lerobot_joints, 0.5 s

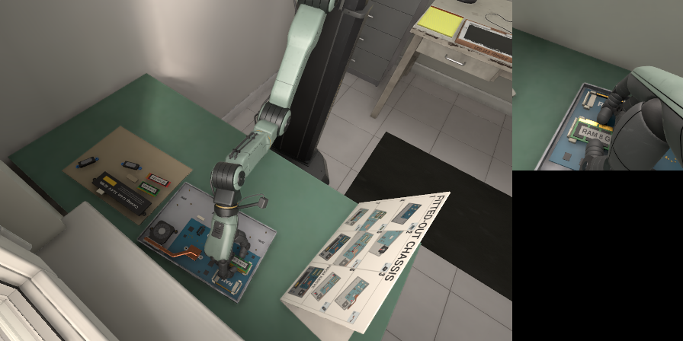R joints -6 32 79 17 -71 15, 776 174 10, -1 42 -91, 100 0 -1, 14, tips 22 33 129, 24 78 131, 8 53 80, -13 50 71. Torso joints 514. Base. Camera 991 291 836, -52 -24 -82, -51 86 7
{"j1.pos": -5.9, "j2.pos": 31.9, "j3.pos": 79.3, "j4.pos": 16.9, "j5.pos": -71.4, "j6.pos": 14.7, "grip.pos": 12, "thumb_x.pos": 22.3, "thumb_y.pos": 32.8, "thumb_z.pos": 128.9, "index_x.pos": 23.7, "index_y.pos": 78.2, "index_z.pos": 131.3, "middle_x.pos": 8.1, "middle_y.pos": 53.2, "middle_z.pos": 79.8, "ring_x.pos": -13.4, "ring_y.pos": 50.5, "ring_z.pos": 70.8, "t1.pos": 514.0, "forward.pos": 0.0, "left.pos": 0.0, "turn_left.pos": 0.0}

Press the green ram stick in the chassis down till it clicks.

{"j1.pos": -6.0, "j2.pos": 31.9, "j3.pos": 80.1, "j4.pos": 16.7, "j5.pos": -71.7, "j6.pos": 14.8, "grip.pos": 13, "thumb_x.pos": 22.4, "thumb_y.pos": 32.8, "thumb_z.pos": 128.9, "index_x.pos": 23.6, "index_y.pos": 80.2, "index_z.pos": 131.3, "middle_x.pos": 8.1, "middle_y.pos": 52.7, "middle_z.pos": 88.7, "ring_x.pos": -13.3, "ring_y.pos": 48.7, "ring_z.pos": 78.7, "t1.pos": 514.0, "forward.pos": -0.2, "left.pos": 0.0, "turn_left.pos": 0.0}
